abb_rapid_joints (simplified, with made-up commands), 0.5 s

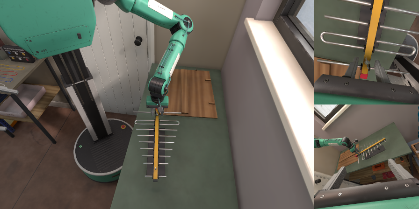R joints -16 37 23 142 -86 78 -10, 363 -234 471, 33 82 -47, 74 -53 -41, 110. L joints 28 58 -68 113 48 -73 -158, 398 305 138, 0 0 -100, -54 -84 0, 41. Torso joints 929. Base. Camera 911 -9 908, -56 34 -76, 51 86 1
T_ROB_R: MoveAbsJ [-16.1,36.8,23.3,142.3,-85.8,78.4,-10.2], v10, fine, tool0;
T_ROB_R: g_MoveTo 110.0;
T_ROB_L: MoveAbsJ [27.6,58.1,-67.8,112.7,48.3,-72.5,-158.0], v10, fine, tool0;
T_ROB_L: g_MoveTo 41.2;
Set_torso [928.8];
Set_base [0.0,0.0,0.0];

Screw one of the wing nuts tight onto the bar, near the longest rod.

T_ROB_L: MoveAbsJ [21.1,56.5,-59.0,112.9,47.1,-76.0,-112.5], v80, fine, tool0;
